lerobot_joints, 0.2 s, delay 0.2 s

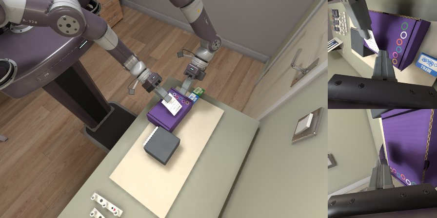R joints -57 57 50 51 75 -54 -114, 478 139 145, 88 -7 -47, -47 3 -88, 0. L joints 20 79 0 66 -136 -66 124, 518 207 151, -7 -71 -71, 7 70 -71, 0. Torso joints 862. Base. Camera 681 -163 777, -27 36 -89, 83 55 -3
{"right_j1.pos": -57.2, "right_j2.pos": 57.3, "right_j3.pos": 50.0, "right_j4.pos": 51.0, "right_j5.pos": 74.8, "right_j6.pos": -53.6, "right_j7.pos": -114.4, "right_grip.pos": 0, "left_j1.pos": 20.2, "left_j2.pos": 78.6, "left_j3.pos": 0.5, "left_j4.pos": 66.0, "left_j5.pos": -135.7, "left_j6.pos": -66.0, "left_j7.pos": 124.3, "left_grip.pos": 0, "t1.pos": 862.1, "forward.pos": 0.0, "left.pos": 0.0, "turn_left.pos": 0.0}

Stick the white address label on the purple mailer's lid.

{"right_j1.pos": -57.1, "right_j2.pos": 58.3, "right_j3.pos": 49.4, "right_j4.pos": 50.6, "right_j5.pos": 75.4, "right_j6.pos": -52.6, "right_j7.pos": -114.5, "right_grip.pos": 0, "left_j1.pos": 19.8, "left_j2.pos": 80.4, "left_j3.pos": 0.2, "left_j4.pos": 64.2, "left_j5.pos": -135.5, "left_j6.pos": -66.1, "left_j7.pos": 124.7, "left_grip.pos": 0, "t1.pos": 862.1, "forward.pos": 0.0, "left.pos": 0.0, "turn_left.pos": 0.0}
